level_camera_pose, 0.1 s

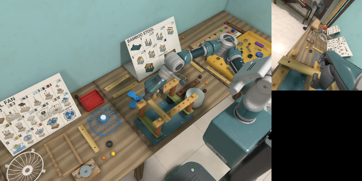R 93 919 653, -1 100 -1, -88 -1 -48, 22, tips 16 21 106, 17 73 107, 6 43 74, -10 40 66, -22 39 59. Base. Camera 1181, 0 80 61, 100 0 0
R523730413499600499412499452022t500500500i500500500m500500500r500500500l500500500 B500500500

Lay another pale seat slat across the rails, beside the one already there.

Rm500500499 B503500500
